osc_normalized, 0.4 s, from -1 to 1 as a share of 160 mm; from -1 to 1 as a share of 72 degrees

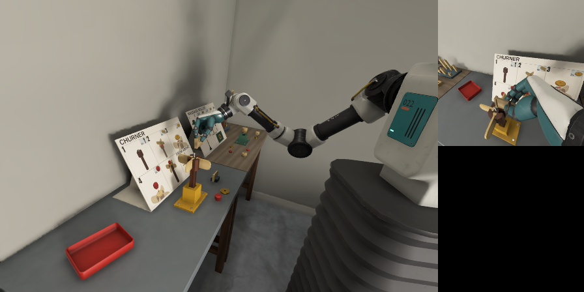R 583 -281 272, 14 63 -77, 98 -22 0, 1, tips 15 37 125, 23 54 125, 6 52 125, -10 42 56, -22 41 51. Base. Camera 474 477 563, 3 -92 -38, -99 -8 11

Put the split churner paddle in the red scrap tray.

[-0.060, 0.103, 0.170, 0.000, 0.000, 0.000, 1.00, 0.000, 0.000, 0.000, 0.000, 0.000, 0.000, 0.000, 0.000, 0.000, 0.000, 0.000, 0.000, 0.000, 0.000, 0.000, 0.000, 0.000, 0.000]
